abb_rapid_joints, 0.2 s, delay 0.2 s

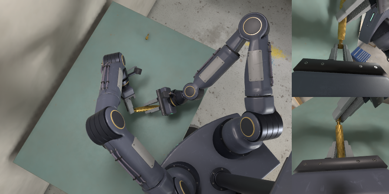R joints 26 65 41 131 5 -26 94, 380 53 67, 33 76 -56, 91 -41 0, 22. L joints -7 62 12 73 -24 100 122, 416 119 106, -68 22 -70, -73 -6 69, 15. Torso joints 573. Base. Camera 216 189 1212, 18 -14 -97, -61 -79 0
T_ROB_R: MoveAbsJ [26.3,65.3,41.4,131.1,4.5,-25.9,94.1], vmax, fine, tool0;
T_ROB_R: g_MoveTo 21.9;
T_ROB_L: MoveAbsJ [-6.5,61.7,11.9,73.3,-23.9,100.1,121.7], vmax, fine, tool0;
T_ROB_L: g_MoveTo 15.2;
Set_torso [573.1];
Set_base [0.0,0.0,0.0];

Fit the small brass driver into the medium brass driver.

T_ROB_R: MoveAbsJ [26.5,65.3,41.5,131.2,4.4,-25.9,94.1], vmax, fine, tool0;
T_ROB_R: g_MoveTo 0.0;
T_ROB_L: MoveAbsJ [-7.3,62.6,12.0,73.6,-23.3,99.2,122.7], vmax, fine, tool0;
T_ROB_L: g_MoveTo 34.2;
Set_base [0.0,-0.1,0.0];
